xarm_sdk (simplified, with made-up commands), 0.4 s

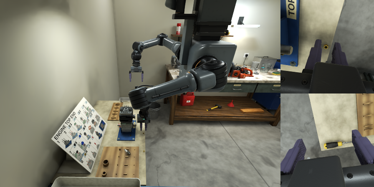R 400 -325 301, 0 26 -97, 100 0 -1, 94. L 336 3 38, 0 0 -100, -100 -3 0, 24. Base. Camera 354 832 772, 1 -89 -46, -100 -1 0
right.set_servo_cartesian([400.1, -325.1, 301.5, -179.7, -15.0, 89.8])
right.set_gripper_position(850)
left.set_servo_cartesian([336.0, 3.1, 38.0, 179.9, 0.0, -88.6])
left.set_gripper_position(219)
base.move(0.0, 0.0, 0.0)

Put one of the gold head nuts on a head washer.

right.set_servo_cartesian([400.2, -325.2, 301.5, -179.7, -15.0, 89.8])
left.set_servo_cartesian([335.3, 3.6, 29.3, 180.0, 0.0, -88.7])
base.move(0.2, 0.0, 0.0)
